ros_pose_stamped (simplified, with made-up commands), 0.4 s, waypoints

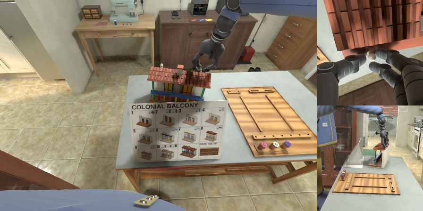R 841 60 1018, 14 19 -97, -2 98 19, 11, tips 0 -19 175, 15 20 179, -15 8 175. Base. Camera 130 26 1480, 60 25 -76, 38 -93 0
pose: {position: {x: 0.8413, y: 0.0602, z: 1.0176}, orientation: {x: -0.002, y: 0.993, z: 0.094, w: 0.069}}
gripper: {position: 0.0109}
thumb: {thumb_x: 0.0000, thumb_y: -0.0191, thumb_z: 0.1752}
index: {index_x: 0.0152, index_y: 0.0202, index_z: 0.1787}
middle: {middle_x: -0.0152, middle_y: 0.0084, middle_z: 0.1750}
base: {forward: 0.0000, left: 0.0000, turn_left: 0.000}

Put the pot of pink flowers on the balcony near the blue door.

pose: {position: {x: 0.8417, y: 0.0610, z: 1.0202}, orientation: {x: -0.002, y: 0.993, z: 0.094, w: 0.069}}
gripper: {position: 0.0231}
thumb: {thumb_x: 0.0000, thumb_y: -0.0231, thumb_z: 0.1762}
index: {index_x: 0.0152, index_y: 0.0218, index_z: 0.1781}
middle: {middle_x: -0.0152, middle_y: 0.0219, middle_z: 0.1780}
